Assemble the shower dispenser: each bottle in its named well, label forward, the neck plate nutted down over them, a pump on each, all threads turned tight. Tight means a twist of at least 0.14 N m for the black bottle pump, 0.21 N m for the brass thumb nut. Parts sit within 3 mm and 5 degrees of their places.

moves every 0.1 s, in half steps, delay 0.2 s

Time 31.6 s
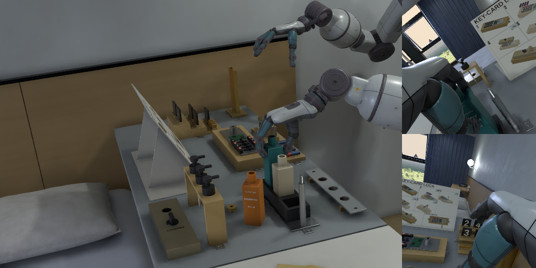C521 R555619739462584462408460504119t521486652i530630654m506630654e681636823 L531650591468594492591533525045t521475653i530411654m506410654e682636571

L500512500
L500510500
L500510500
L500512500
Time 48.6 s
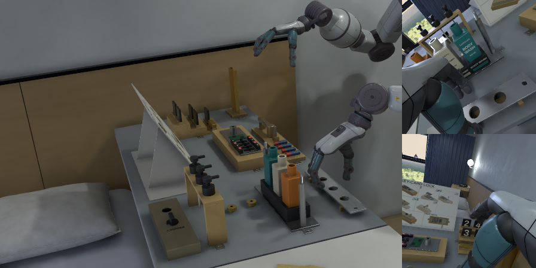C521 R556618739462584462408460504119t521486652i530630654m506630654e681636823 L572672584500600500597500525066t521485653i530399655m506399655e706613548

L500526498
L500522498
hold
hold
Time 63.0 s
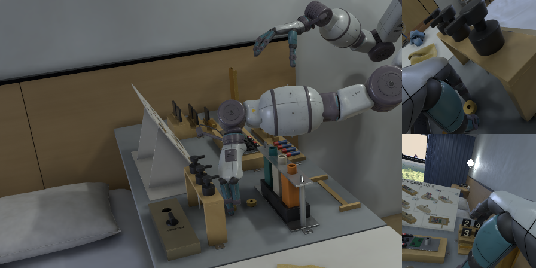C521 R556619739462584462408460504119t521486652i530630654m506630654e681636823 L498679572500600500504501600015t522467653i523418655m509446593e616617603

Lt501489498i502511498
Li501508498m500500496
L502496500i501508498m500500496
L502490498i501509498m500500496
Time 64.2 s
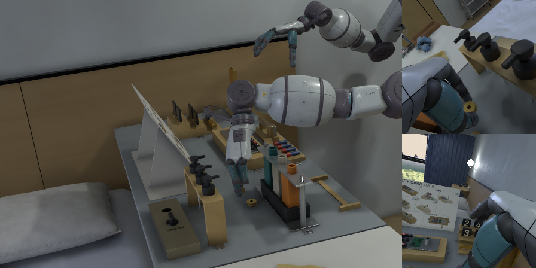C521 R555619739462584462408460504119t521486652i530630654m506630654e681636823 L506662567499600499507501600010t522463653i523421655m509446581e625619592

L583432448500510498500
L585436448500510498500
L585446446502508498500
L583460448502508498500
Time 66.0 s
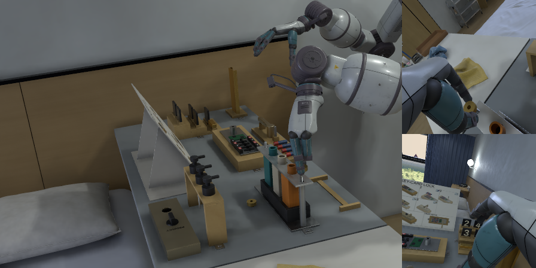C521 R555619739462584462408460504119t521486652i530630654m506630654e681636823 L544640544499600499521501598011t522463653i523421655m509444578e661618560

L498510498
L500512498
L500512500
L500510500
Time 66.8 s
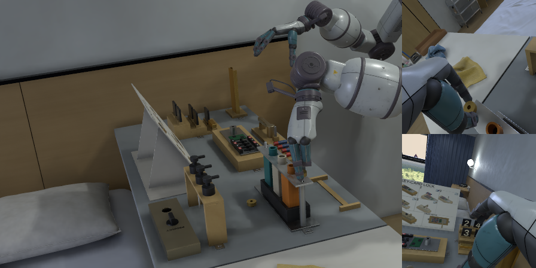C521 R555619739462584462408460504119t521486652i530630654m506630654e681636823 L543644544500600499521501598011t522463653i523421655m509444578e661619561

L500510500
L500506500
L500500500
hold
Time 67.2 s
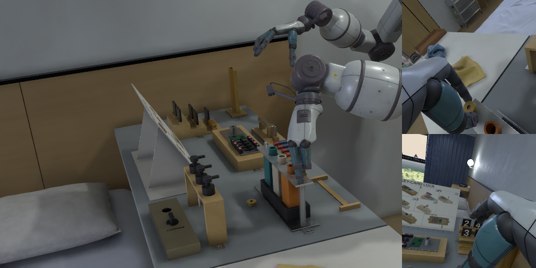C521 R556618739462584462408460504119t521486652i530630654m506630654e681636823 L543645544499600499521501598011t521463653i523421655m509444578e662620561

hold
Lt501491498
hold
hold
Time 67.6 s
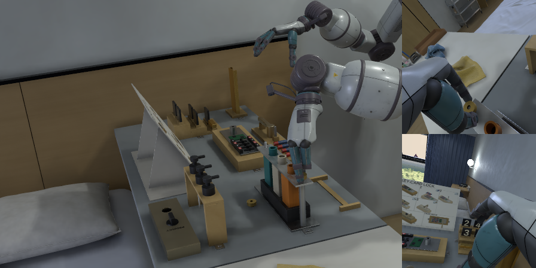C521 R556619739462584462408460504119t521486652i530630654m506630654e681636823 L543645544499600499521501598011t522463653i523421655m509444578e662620561

L500500500500542500500
L500500500502584500500
L502500498502606502500
L502500498502606502500e586438430
L500500500502604502500
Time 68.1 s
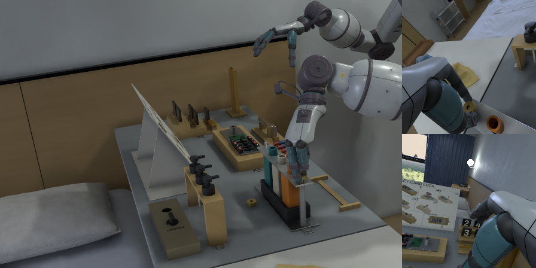C521 R555619739462584462408460504119t521486652i530630654m506630654e681636823 L543646544500600499546501589010t522463653i523421655m509444578e669617556

L500500500502598502500
L500498500504566504500
L500498498504530504500
L498500500
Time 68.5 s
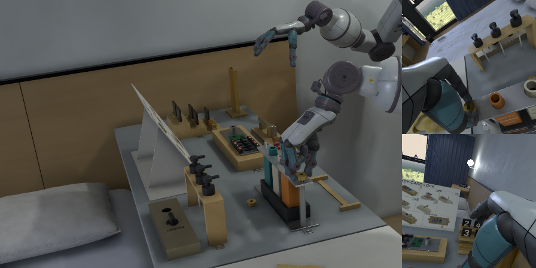C521 R556619739462584462408460504119t521486652i530630654m506630654e681636823 L543646544500600499593500537010t523463653i523421655m509444578e682604544

Lt500495499i501505499
Lt499496499i500504499m500500501
Lt499497499i500502499
Lt500499500i500501500m500500499
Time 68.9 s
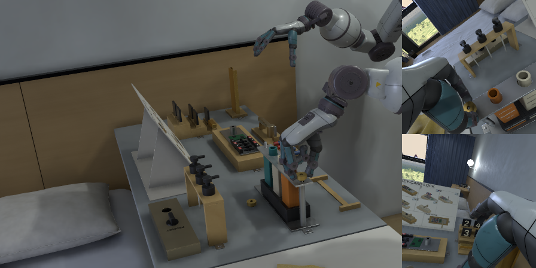C521 R556618739462584462408460504119t521486652i530630654m506630654e681636823 L543645544499600500597501524011t523464653i523421655m509444578e684602542

L500500500500502500500t501500500i500499500m500500499
hold
Lt500500499i500499500
Lt500501500i500499500
Lt500504500i499496500
Lt499509500i499492500m500501506
L502502500498500504500t499510500i499489500m500502510
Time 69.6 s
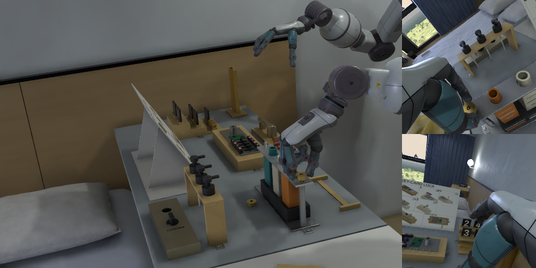C521 R556619739462584462408460504119t521486652i530630654m506630654e681636823 L543645544499600500597501523014t523466653i523420655m509444578e684602542

L506504499495498514500t499510500i499489500m500501511
L514508499492498527500m500500508
L520516500490498539500
L522522500490500543500m500500503
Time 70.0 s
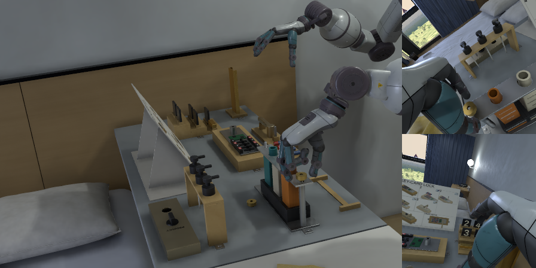C521 R555619739462584462408460504119t521486652i530630654m506630654e681636823 L543646544495600499597505524029t522476653i522408655m509446587e686603542

L520524500492500539500
L512518499492500527500
hold
L500504500498500504500
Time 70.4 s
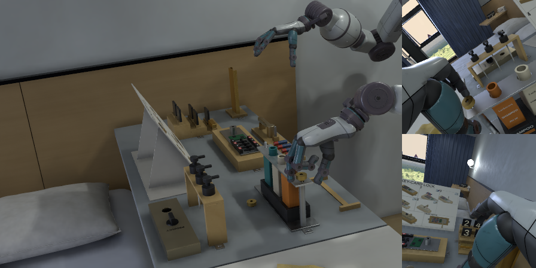C521 R556618739462584462408460504119t521486652i530630654m506630654e681636823 L546649543469595493592532523034t521479653i522405655m509446593e702614548

hold
hold
hold
hold
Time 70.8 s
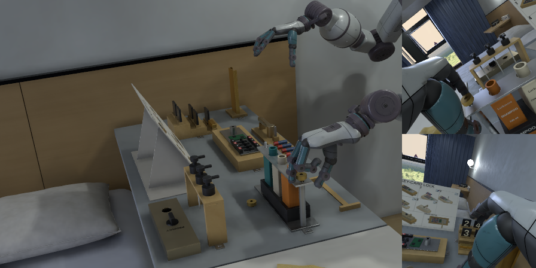C521 R555619739462584462408460504119t521486652i530630654m506630654e681636823 L546650543463593491590538522034t521479653i522405655m509446593e705617551

L505502508
L518502524
L530502537498498500500
L532500541i500501500
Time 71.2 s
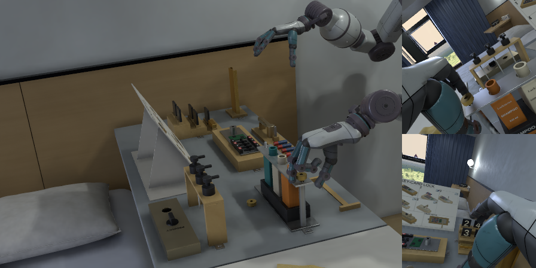C521 R555619739462584462408460504119t521486652i530630654m506630654e681636823 L547650544463593491590538522034t521479653i522405655m509446593e705618551

L535498533i500508500
L543496510500500500500i500511499
L539500482i500509499
L522502460i500505499
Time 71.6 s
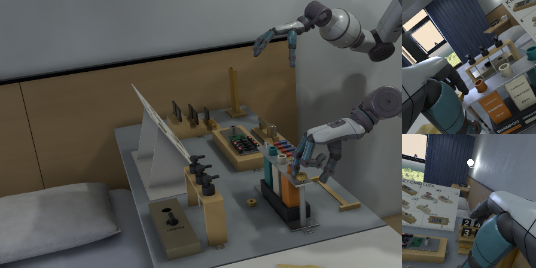C521 R555619739462584462408460504119t521486652i530630654m506630654e681636823 L552650551463592490590538523037t521480653i522399655m509446593e710622555

L499502450i499500500
L482502454i499497501
L469500469i499494501
L463500491i499492501
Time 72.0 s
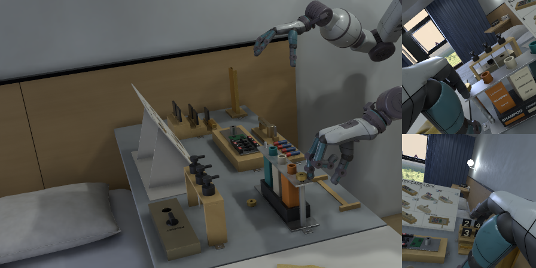C521 R556618738462584462408460504119t521486652i530630654m506630654e681636823 L557650545463593490590538523032t521480653i522410654m509446593e715618553

L465500517i499492500
L478500540
L495498555i500498500
L515498555i501503500
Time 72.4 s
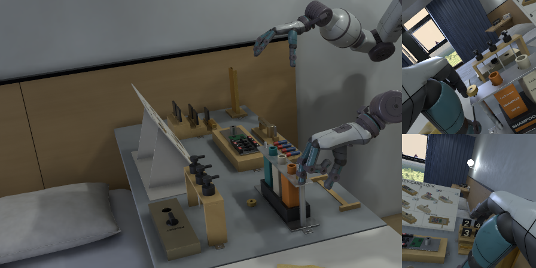C521 R556619738462584462408460504119t521486652i530630654m506630654e681636823 L551650542464593490590538523035t521479653i521403655m509446593e710617551

L532496539i501509500
L543498512i501511500
L539500482i500511500
L520502460i500508499
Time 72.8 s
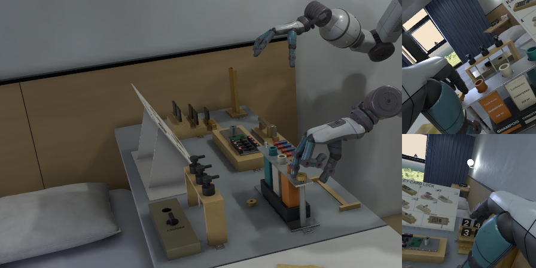C521 R555619739462584462408460504119t521486652i530630654m506630654e681636823 L552650551464593490590538523038t521480653i521396655m509446593e710622555

L499502448i499504499
L482502454i499499500
L471500471i499495501
L463500493i499493501
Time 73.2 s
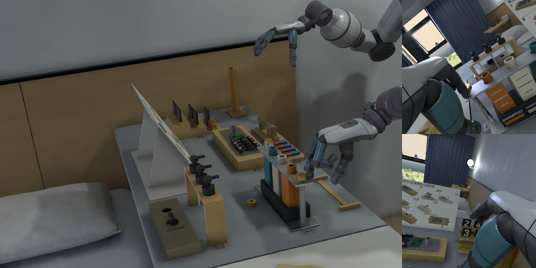C521 R556618739462584462408460504119t521486652i530630654m506630654e681636823 L557650545463593490590538523031t521480653i522411654m509446593e715618553

L465500517i499493501
L478500540i499493500
L495500555
L515498557
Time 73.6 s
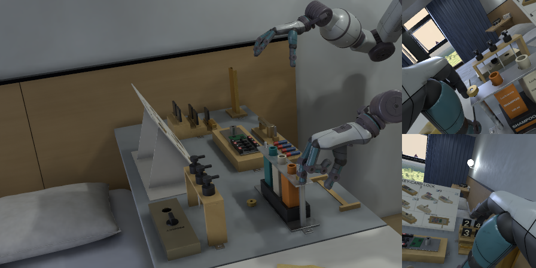C521 R556618738462584462408460504119t521486652i530630654m506630654e681636823 L551650541464593490590538524034t521479653i521404655m509446593e709618551

L532496541i501509500
L543496514i501512500
L539500484i501511500
L522502460i500508499
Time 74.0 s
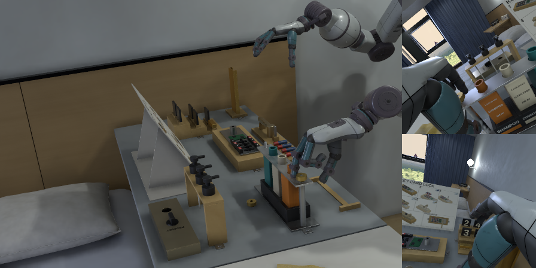C521 R555619739462584462408460504119t521486652i530630654m506630654e681636823 L552650551464593490590538523038t521479653i521396655m509446593e710622555

L501504448
L482502454i499499500
L469500471i499495501
L463500495i499494501
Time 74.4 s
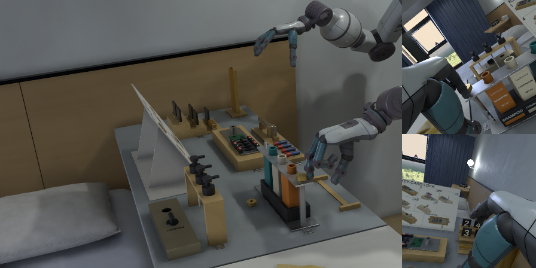C521 R556618739462584462408460504119t521486652i530630654m506630654e681636823 L557650545463593490590538523031t521480653i522410654m509446593e715619553

L468500519i499494501
L480500542i499494500
L497498555
L515498555i500504500
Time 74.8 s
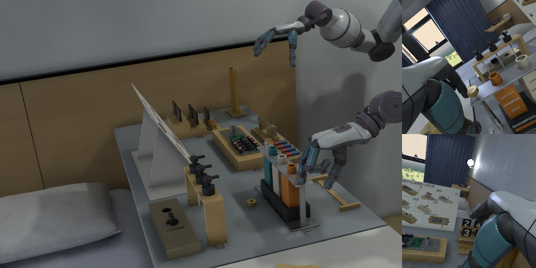C521 R556619738462584462408460504119t521486652i530630654m506630654e681636823 L551650542464593490590538524035t521479653i521403655m509446593e709618552

L530496539i501510500
L543498514i502513500
L541500484i501512499
L524502460i500509499
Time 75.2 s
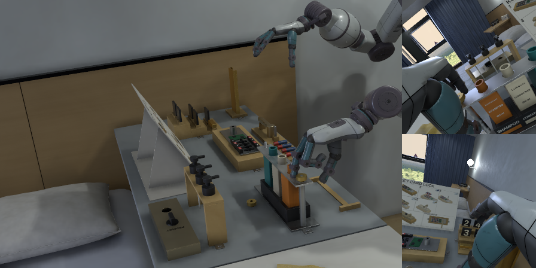C521 R555619739462584462408460504119t521486652i530630654m506630654e681636823 L552650551464593490590538523039t521480653i521396655m509446593e710622555

L501502450i499504499
L482502456i499498500
L469500471i499494501
L463500493i499493501
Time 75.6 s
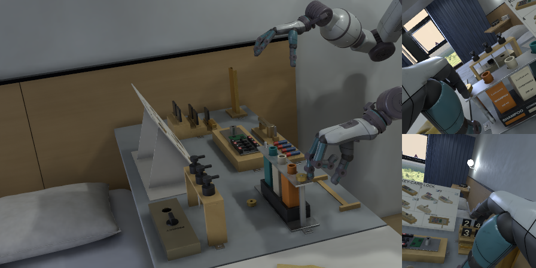C521 R556618738462584462408460504119t521486652i530630654m506630654e681636823 L557650545463593490590538523031t521480653i522411654m509446593e715619553

L468500519i499493501
L480500542i499494500
L497498555i500498500
L515498555i501503500
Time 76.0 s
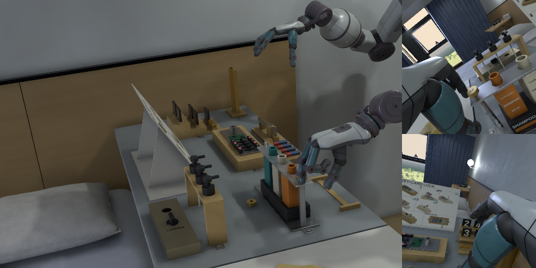C521 R556619738462584462408460504119t521486652i530630654m506630654e681636823 L551650542464593490590538523035t521479653i521403655m509446593e709618552

L532496539i501509500
L543498514i501512500
L539500484i500512499
L522502460i500508499
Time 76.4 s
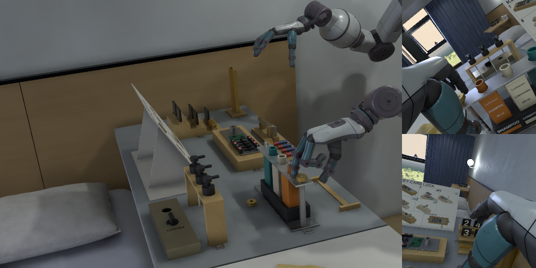C521 R555619739462584462408460504119t521486652i530630654m506630654e681636823 L552650551464593490590538523039t521480653i521396655m509446593e710622555

L501502448
L484502453i499499500
L477500468i499495501
L485500485i499493501
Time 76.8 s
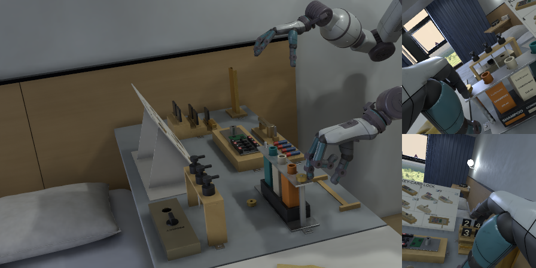C521 R556618739462584462408460504119t521486652i530630654m506630654e681636823 L557650545463592490590538523031t521480653i523411654m509446593e715619553

hold
hold
hold
L498500502
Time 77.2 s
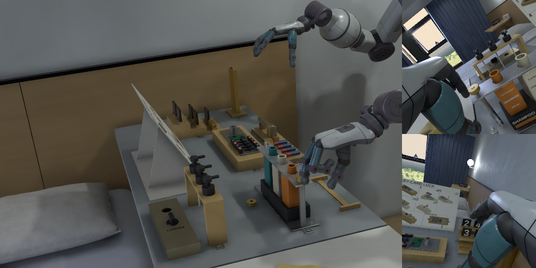C521 R555619739462584462408460504119t521486652i530630654m506630654e681636823 L554650541464593490590538523034t521479653i521405655m509446593e712617551

L484500505
L473500515
L475500530
L486500547
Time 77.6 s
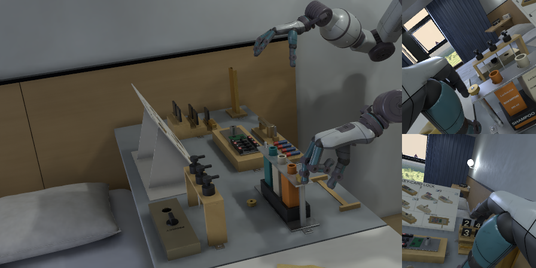C521 R556618739462584462408460504119t521486652i530630654m506630654e681636823 L553650541463593490590538523034t521479653i521405655m509446593e712617551

L507500554
L525498550i501509500
L541498526i502513500
L546500502i502515499
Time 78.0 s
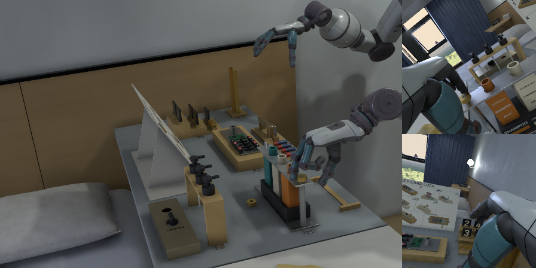C521 R555619738462584462408460504119t521486652i530630654m506630654e681636823 L550650547464593490590538524039t521479653i520394655m509446593e708621554

L533502489i500508499
Li500501500
Li499496500
hold
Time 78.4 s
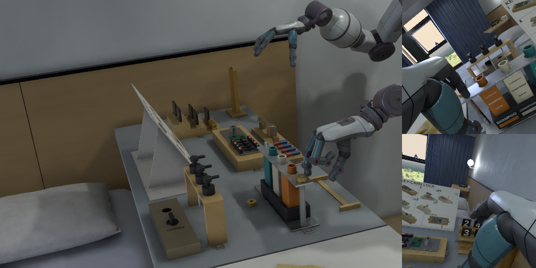C521 R556618739462584462408460504119t521486652i530630654m506630654e681636823 L557650550463592490590538523032t521480653i522409654m509446593e715622556

hold
L501498492
L501500470
L494500454
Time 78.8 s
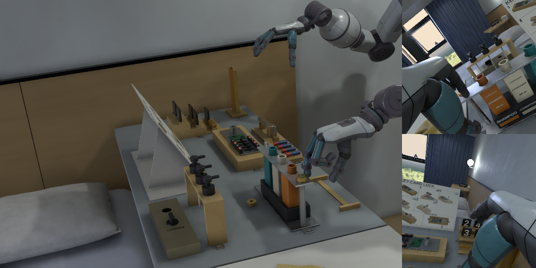C521 R555619739462584462408460504119t521486652i530630654m506630654e681636823 L557650550463593490590538523034t521479653i521405654m509446593e715622555

L481502452i499497501
L476500462i499493501
L482500480i498490501
Li499493501
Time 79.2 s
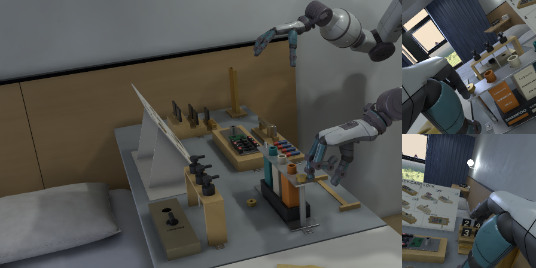C521 R556618739462584462408460504119t521486652i530630654m506630654e681636823 L556650543463593490590538523030t521479653i522412654m509446593e715618552

Li500499500
Li500502500
L500500502
L486500505i501502500
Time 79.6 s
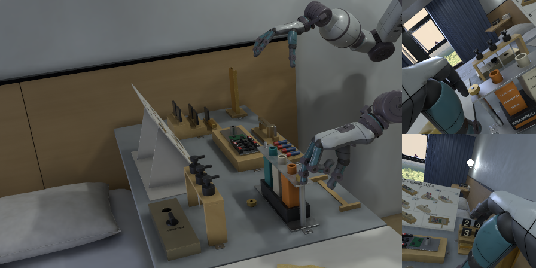C521 R555619739462584462408460504119t521486652i530630654m506630654e681636823 L554650541463593490590538523036t521479653i521401655m509446593e712617551

L473502515
L475500530i501501500
L486500545
L496500543i501504499
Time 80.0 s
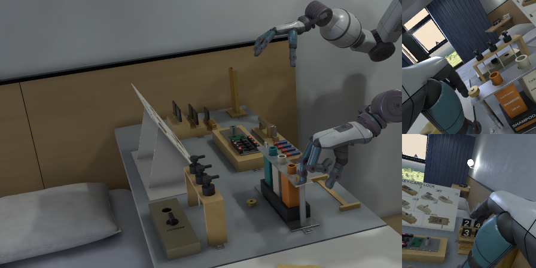C521 R556618738462584462408460504119t521486652i530630654m506630654e681636823 L552650541463593490590538523035t521480653i521404655m509446593e710618552

Li502509499
L503498512i502513499
Li502514499
Li501514499
